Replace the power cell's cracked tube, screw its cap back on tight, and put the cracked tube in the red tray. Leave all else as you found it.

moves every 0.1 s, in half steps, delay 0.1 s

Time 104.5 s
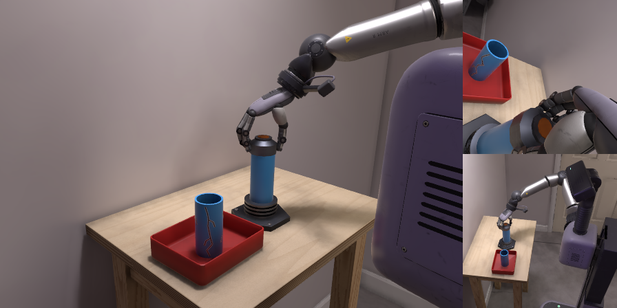C519 R516556432500600499400500494048t514509605i518569606m502570605r489563602e607492412

R501498497502496499500t500497500i500503500m500503500r500503500
R501498497500486500500t500496500i500503500m500503500r500504500
R501498497500468500500t500493500i500507500m500507500r500513500
R502500499500440500500t499495500i500505500m501505500
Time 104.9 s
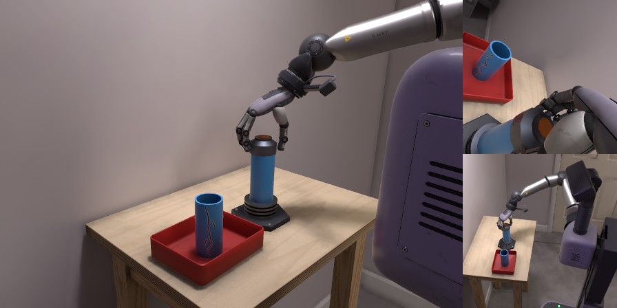C519 R517556432500600500401500486057t514505605i518574606m502574605r489569603e606494413

R500500500500410500500i500503500m501503500
R500500500500386500500
R500498500498370501500
R500498500498362501500
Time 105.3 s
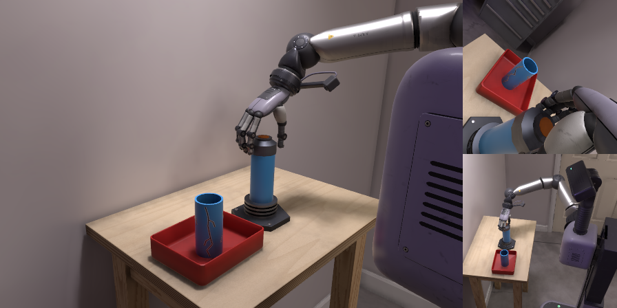C519 R517556432501600500427501432063t513502604i518577606m503577605r489578602e597500418

R500498500498358501500
R500498500498358501500
R498498501500358500500
R498498501500358500500
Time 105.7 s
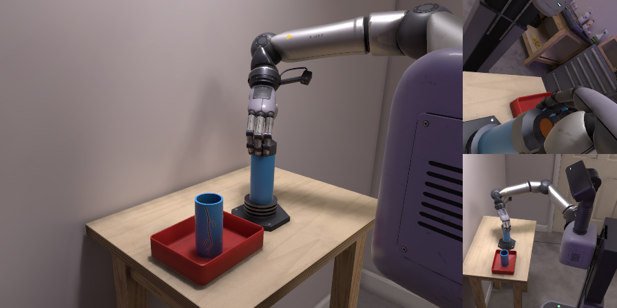C519 R517556433500600499503500400063t513502604i518577606m503577605r489578602e576503420

R498498501502358499500
R497498499502358499500e423476472
R496498498502358499500e433442458
R497496499503358501500e449418450
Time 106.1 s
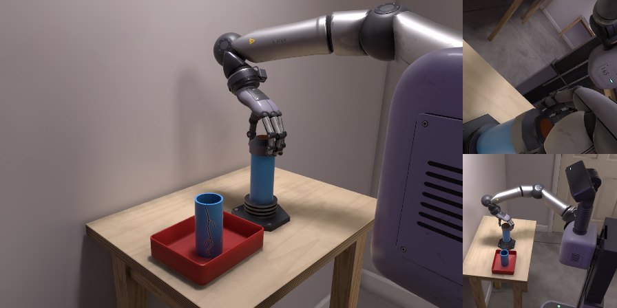C519 R517556433500600499577500437063t513502604i518577606m503577605r489578602e562500416

R497496499503358501500e470414448
R498496501502358499500
R499496498501358497500
R498496497499374498500
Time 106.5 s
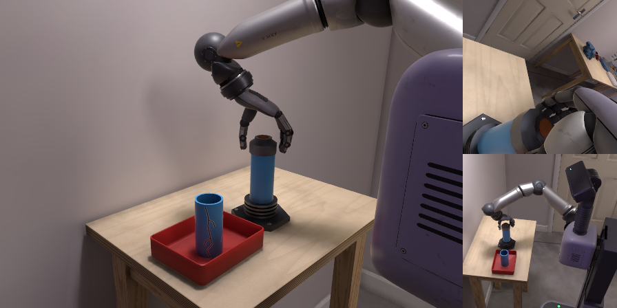C519 R516556433500600500599500517063t513502604i518577606m503577605r489578602e560487409

R498498497500398500500
R498498497500432500500
R498498497500464500500
hold
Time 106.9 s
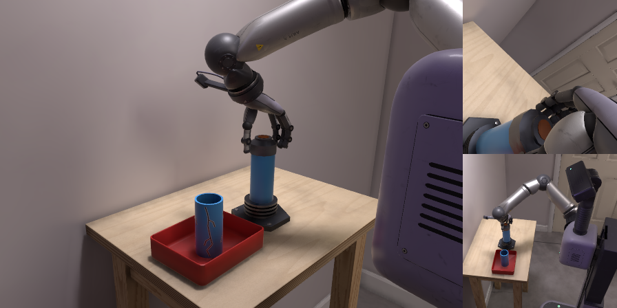C519 R516556433501600500579500562063t513502604i518577606m503577605r489578602e565483408

hold
hold
Rt500505500i500496500m500495500r500496500
Rt500512500i500489500m500488500r500489500
Rt500512500i500489500m500488500r500489500
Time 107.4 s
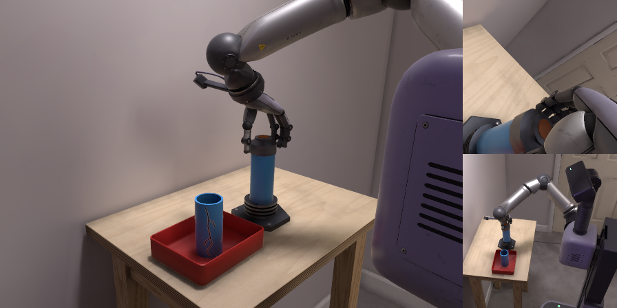C519 R516556433501600500578500562059t513504605i518575606m503575605r489576602e565483408

Rt500511500i500489500m500488500r500489500
Ri500498499m500498499r500497500
Rt501525496i499490499m500494498
Rt503540488i499482496m500490497
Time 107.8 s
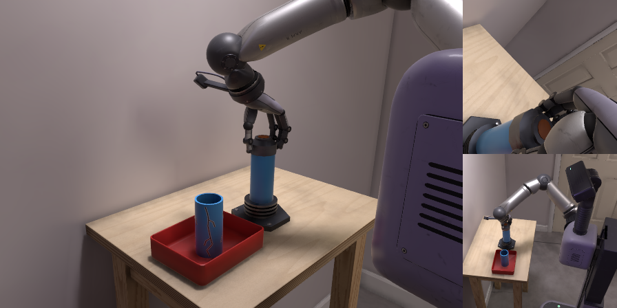C519 R516556433501600500579500562049t513508605i518568605m503569606r489565602e565483408

Rt503542486i499479496m501488497
R502498499500504500500t503542485i499475494m501484496r500497500
R503498501500522500500m501483496r500496500
R504498499500546500500i499474494
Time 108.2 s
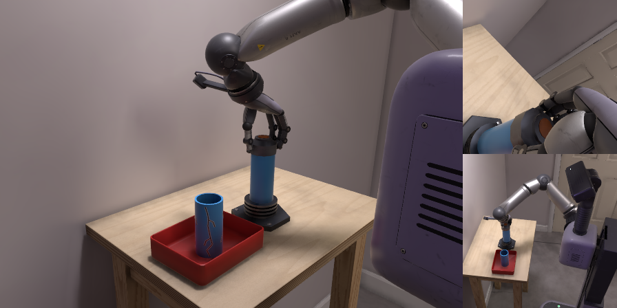C519 R515556433500600500579500561045t514511605i517568605m503570605r489565602e565483408

R504500499500576500500r501494499
R504500499500598500500
R506500498502608499500
R504500499502606499500
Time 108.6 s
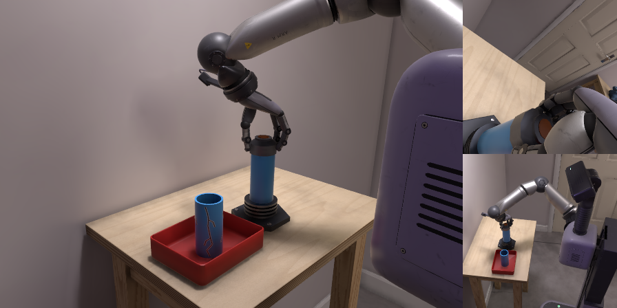C519 R516556433500600499598500520045t514511605i517568605m503569605r490563602e559488409

R505500497502604499500t502543484r500495499
R505500497500602500500
R505500497500600500500
R502500496500596500500
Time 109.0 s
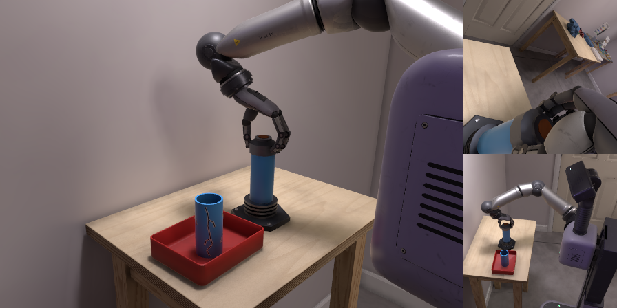C519 R517556433500600500591500459045t513510605i517568605m503569605r489563602e558493411

R502498496500584500500
R502498496500572500500
R502498496500564500500t502539486i500478495m501485496e520498508
R501498494500562500500t501531491i500483497m501488497r501497499
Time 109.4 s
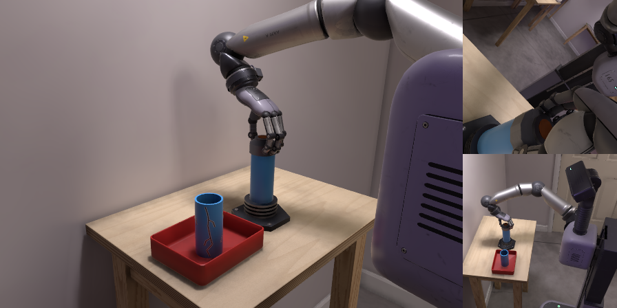C519 R517556433500600500560500420045t513510605i517568605m503569605r489563602e561494414

R499498496500562500500t501533490i500482496m501487497r501496499e536504514
R499498496500562500500t502536489i499481496e548514521
R499498496500560500500r500496499e556524525
R499498496500560500500t504540487i499479495m501485496e559524523
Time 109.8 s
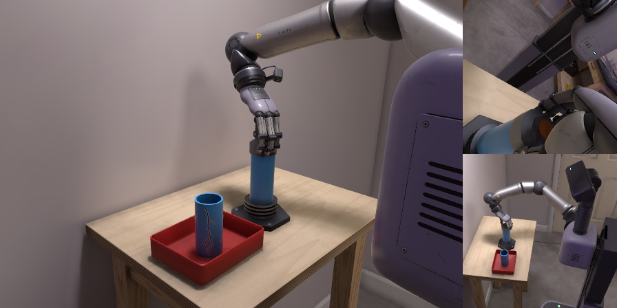C519 R517556433500600500527500404046t511510604i518567605m503569605r490564602e568496416

R499498496500562500500t505543484i499477494m501484496r500495499e562524521
R499498496500562500500e564522517
R498498497500562500500e564520512
R498498497500562500500t508543485i498477495e564520510
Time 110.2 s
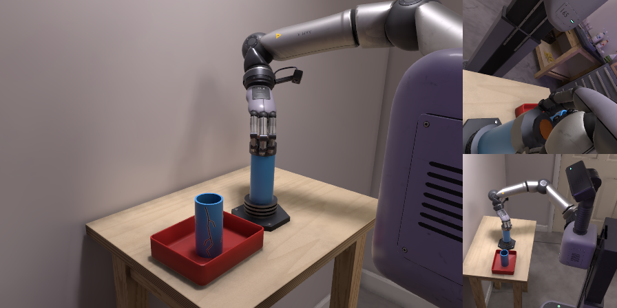C519 R517556432500600500491500400045t509510604i519567605m504569605r489564602e579500419

R498498497500562500500
R496498498501564502500t511543485m499483496e562508502
R496498498501564502500
R494498499501560502500t515543485
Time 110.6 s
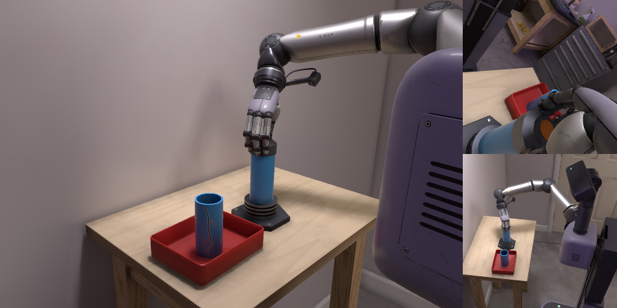C519 R518556432500600500456500410044t505511604i520566605m505569605r489565602e590501420

R494498499500548500500
R497500499500500500500t519543485i496479495
hold
Rt521543484
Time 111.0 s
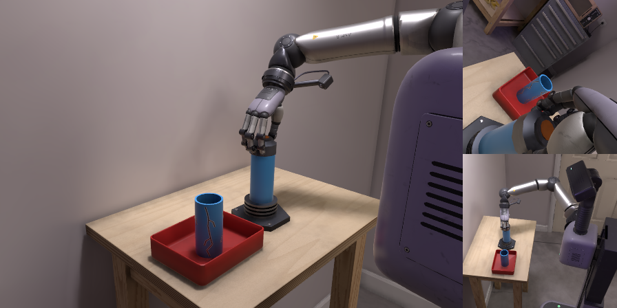C519 R518556432500600499443499418044t505511604i521565605m505569605r489565602e592501420

hold
hold
R499500498t515542484m499484496
R499500498502502499500t508521496i498490498m499492498r500498500
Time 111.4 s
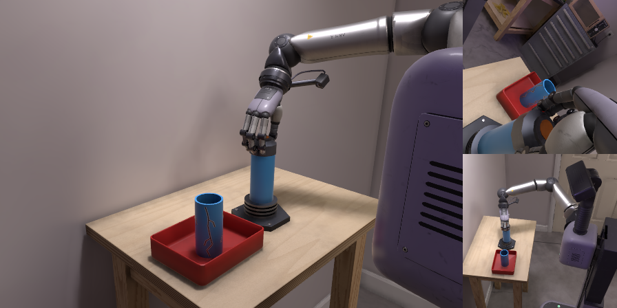C519 R517556432500600499447499415044t511511604i520566605m504569605r489564602e591501420

R499500498503500501500t499500500i500501500m501500500r500501500
R499500498503500501500t499498500i500502500m500502500r500502500
Rt500497500i500503500m500503500r500503500
Rt500497499i500503500m500504500r500504500
R499494498t501491499i499508500m500508500r500509500
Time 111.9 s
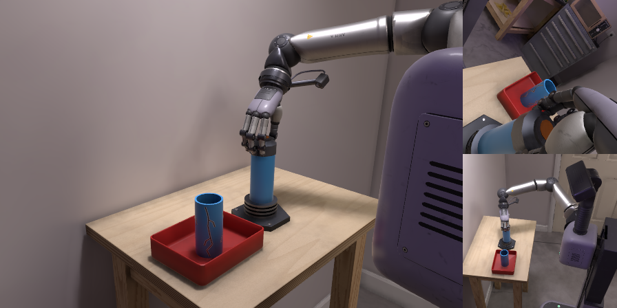C519 R517557432500600500447500415050t510508604i521569605m504572605r488566602e591501420

R499472498t502486500i498515500m500514500r501515500
R499444496t502490500i498511500m499510500
R499412496m499504500
R499396496t501501500m499498499
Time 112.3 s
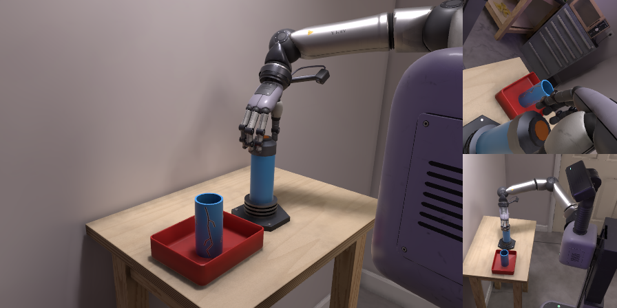C519 R517551432500600500447500415075t512496604i519582606m504584606r489580603e592499419

R499402496i499500500
R498422497m500498500
R499454498
R499478498
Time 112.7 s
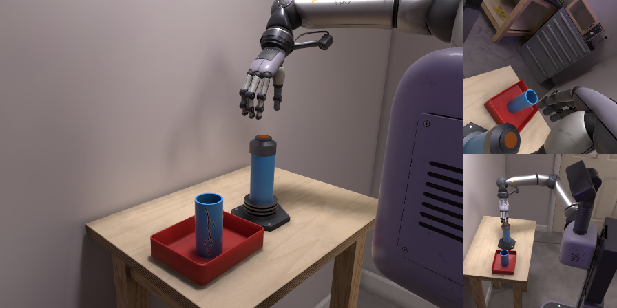C519 R517535432500600500447500415073t512497604i518582606m503582605r489582602e591494417

hold
hold
hold
hold
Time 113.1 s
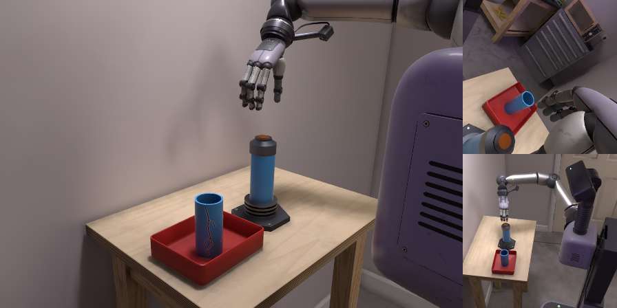C519 R517534432500600500447500415072t512497604i518582606m503581605r489582602e591493417

hold
hold
hold
hold
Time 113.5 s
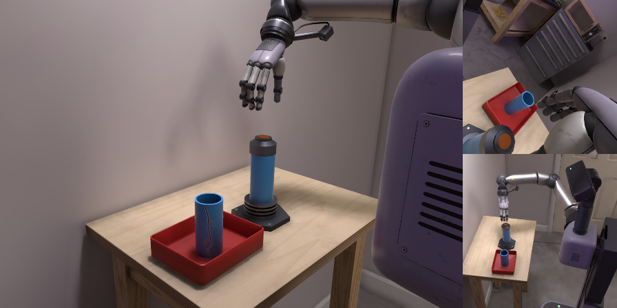C519 R517534432500600500447500415072t512497604i518582606m503581605r489582602e591493417

hold
hold
hold
hold
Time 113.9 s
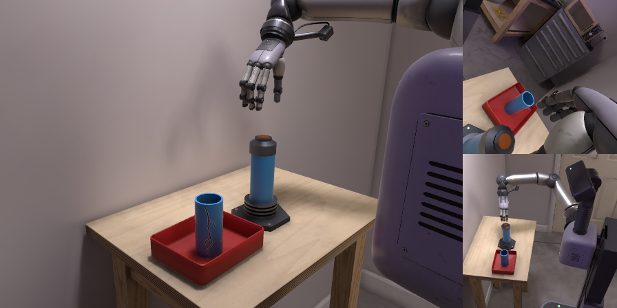C519 R517534432500600500447500415072t512497604i518582606m503581605r489582602e591493417

done
